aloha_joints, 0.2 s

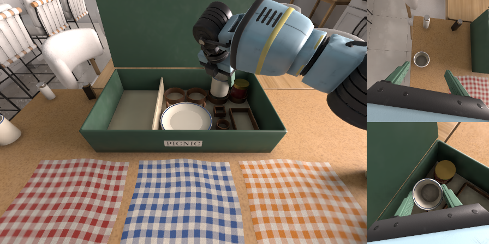R joints 132 12 -90 63 -115 94 92, 711 -134 94, 36 -32 -88, -67 -74 -1, 65. L joints 150 91 -88 103 -85 86 3, 486 533 183, 46 -10 -88, -18 -98 2, 88. Torso joints 244. Base. Head 0 48. Camera 241 0 391, 67 0 -74, 0 -100 0
[2.610, 1.595, -1.541, 1.796, -1.482, 1.502, 0.045, 0.80, 2.301, 0.202, -1.576, 1.105, -2.005, 1.645, 1.613, 0.59, 0.244, 0.000, 0.000, 0.000, -0.001, 0.839]

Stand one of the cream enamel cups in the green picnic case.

[2.610, 1.595, -1.541, 1.797, -1.482, 1.502, 0.045, 0.80, 2.294, 0.203, -1.579, 1.107, -2.008, 1.639, 1.617, 0.50, 0.244, 0.000, 0.000, 0.000, -0.001, 0.839]
